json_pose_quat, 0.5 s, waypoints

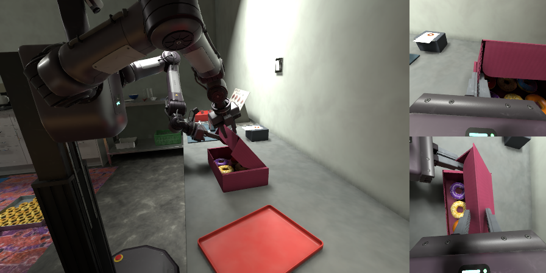R 533 -5 192, 32 38 -87, 94 0 35, 32. L 518 130 133, 92 0 -39, -1 -100 -1, 2. Base. Camera 306 -732 431, 16 94 -31, 98 -19 -6
{"right": {"position": [0.533, -0.005, 0.192], "rotation": [0.013, -0.657, -0.708, -0.259], "gripper": 0.032}, "left": {"position": [0.518, 0.130, 0.133], "rotation": [0.001, -0.835, 0.005, -0.550], "gripper": 0.002}, "base": [0.000, 0.000, 0.000]}

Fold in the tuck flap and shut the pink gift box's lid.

{"right": {"position": [0.535, -0.006, 0.188], "rotation": [-0.026, -0.642, -0.708, -0.293], "gripper": 0.031}, "left": {"position": [0.518, 0.129, 0.133], "rotation": [-0.002, -0.838, 0.004, -0.546], "gripper": 0.020}}
